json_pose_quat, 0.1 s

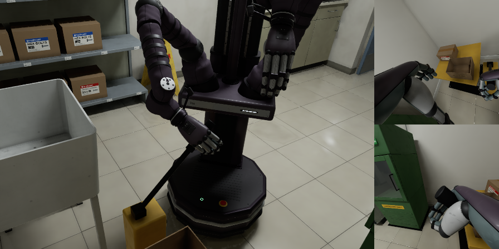R 571 12 401, -35 60 -72, 78 61 13, 0, tips 14 35 137, 23 45 141, 4 44 140, -13 43 136, -27 45 121. L 588 128 660, 0 0 -100, -100 0 0, 114, tips 15 24 137, 21 -109 141, 4 -109 141, -13 -110 136, -28 -111 118. Camera 1404 66 1011, -82 -16 -54, -22 97 4
{"right": {"position": [0.571, 0.012, 0.401], "rotation": [0.306, -0.384, -0.844, -0.214], "gripper": 0.000, "thumb": [0.014, 0.035, 0.137], "index": [0.023, 0.045, 0.141], "middle": [0.004, 0.044, 0.140], "ring": [-0.013, 0.043, 0.136], "little": [-0.027, 0.045, 0.121]}, "left": {"position": [0.588, 0.128, 0.660], "rotation": [0.001, 0.707, -0.707, -0.001], "gripper": 0.114, "thumb": [0.015, 0.024, 0.137], "index": [0.021, -0.109, 0.141], "middle": [0.004, -0.109, 0.141], "ring": [-0.013, -0.110, 0.136], "little": [-0.028, -0.111, 0.118]}}

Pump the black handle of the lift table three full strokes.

{"right": {"position": [0.586, -0.004, 0.437], "rotation": [0.362, -0.378, -0.818, -0.238], "thumb": [0.014, 0.041, 0.135], "index": [0.022, 0.043, 0.139], "middle": [0.004, 0.043, 0.139], "ring": [-0.013, 0.046, 0.136], "little": [-0.027, 0.049, 0.121]}, "left": {"rotation": [0.000, 0.707, -0.707, 0.000]}}
